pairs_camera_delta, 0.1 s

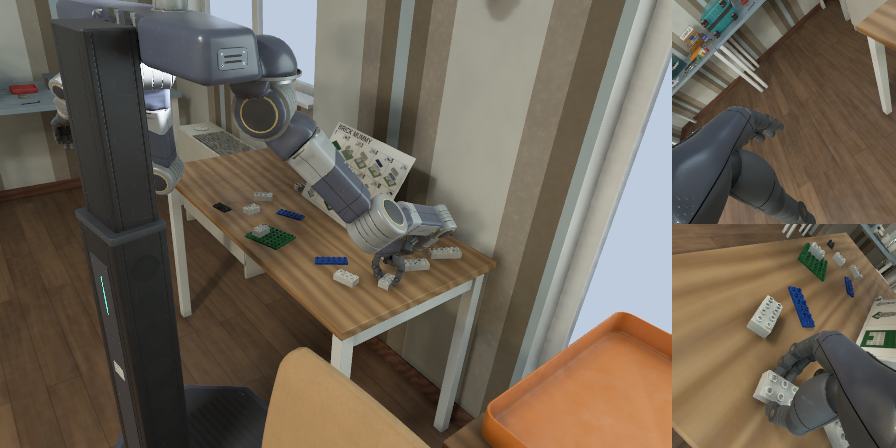R 139 147 1339, -5 88 46, -80 -32 51, 28, tips 15 24 124, 24 66 125, 6 67 125, -10 40 65, -21 39 59. L -709 -202 1372, -5 89 46, 59 40 -70, 96, tips 15 12 123, 21 -106 124, 4 -106 125, -13 -107 122, -28 -104 102. Base. Camera 765, 6 -88 -46

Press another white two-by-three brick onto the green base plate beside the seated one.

R: position x=+0 y=+0 z=+0 grip=-16 thumb thumb_x=+2 thumb_y=+24 thumb_z=-8 index index_x=-2 index_y=-12 index_z=-4 middle middle_x=-1 middle_y=-10 middle_z=-4 ring ring_x=+0 ring_y=+0 ring_z=-3 little little_x=+0 little_y=+0 little_z=-2 | L: position x=+0 y=+0 z=+0
